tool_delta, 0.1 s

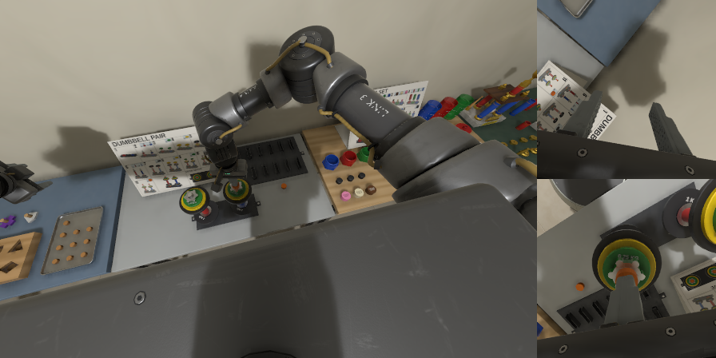R -125 588 299, 1 100 0, -100 1 2, 0. L -706 471 261, -44 71 56, -57 -70 44, 61. Base. Head -14 62. Camera 859, 0 88 47, 100 0 0

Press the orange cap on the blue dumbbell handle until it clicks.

R500499494500500500540 L500500500500500500500 B500500500
